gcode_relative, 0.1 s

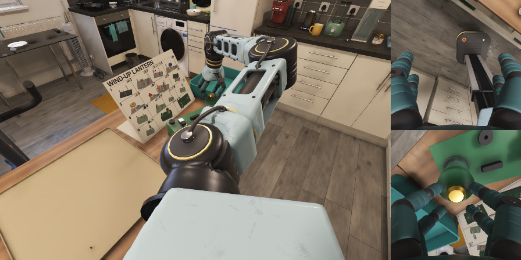R 76 -767 186, 3 -8 -100, 91 41 0, 35, tips 19 -25 131, 19 26 131, -19 23 130, -19 -23 130. L 328 226 345, 0 0 -100, 0 -100 0, 112, tips 19 66 131, 19 -66 131, -19 -66 131, -19 66 131. Base. Head -83 44. Camera 61 -83 623, 9 -71 -69, -99 -12 0

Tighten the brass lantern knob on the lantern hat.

T1 G91 G1 X1.4 Y2.4 Z0.1 A0.0 B0.0 C12.6 S34.2
